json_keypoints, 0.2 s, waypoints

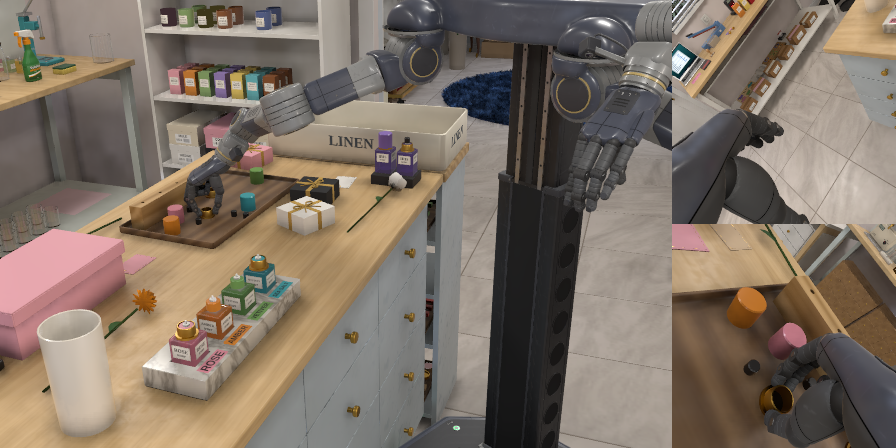R 386 -623 24, 2 -2 -100, 82 -58 2, 24, tips 15 26 125, 24 64 126, 7 66 126, -10 40 65, -21 39 59. L 356 400 350, 0 0 -100, -100 0 0, 96, tips 15 12 123, 21 -106 124, 4 -106 125, -13 -107 122, -28 -104 102. Base. Camera 1259 902 737, -59 -70 -40, -75 66 -3
{"right": {"points": [383.6, -621.2, 143.8, 367.5, -610.6, 23.4, 403.5, -635.9, 24.4], "thumb": [15.0, 25.9, 124.6], "index": [23.8, 63.8, 125.6], "middle": [6.5, 66.0, 125.6], "ring": [-9.9, 40.1, 65.4], "little": [-21.4, 39.0, 59.0]}, "left": {"points": [356.1, 400.0, 469.7, 297.8, 399.9, 349.9, 413.8, 399.8, 349.6], "thumb": [15.1, 12.0, 123.1], "index": [21.1, -105.7, 124.2], "middle": [4.0, -106.2, 125.3], "ring": [-12.5, -106.9, 121.5], "little": [-28.1, -104.4, 102.2]}, "base": [0.0, 0.0, 0.000]}

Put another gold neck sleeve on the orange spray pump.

{"right": {"points": [383.9, -620.5, 153.3, 374.2, -614.4, 33.1, 397.3, -630.7, 33.7], "thumb": [16.0, 37.9, 121.6], "index": [23.3, 60.3, 124.1], "middle": [6.5, 61.5, 124.1], "ring": [-9.9, 39.9, 62.8], "little": [-20.3, 38.7, 56.4]}, "left": {"points": [356.2, 400.0, 469.8, 297.9, 399.7, 349.9, 413.9, 399.6, 349.7]}}
